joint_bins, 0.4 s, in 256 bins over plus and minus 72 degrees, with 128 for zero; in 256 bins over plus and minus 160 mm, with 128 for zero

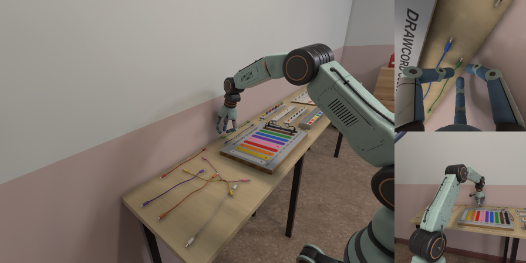R joints 16 31 71 10 51 -20, 633 -158 48, 27 0 -96, 96 -1 27, 23, tips 0 -20 133, 16 10 147, -16 9 147. Torso joints 87. Base. Camera 53 584 495, 66 -62 -42, -72 -69 -9

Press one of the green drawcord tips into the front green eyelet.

127 135 123 126 128 130 42 128 128 128 128 128 128 128 128 128 128 128 128 128
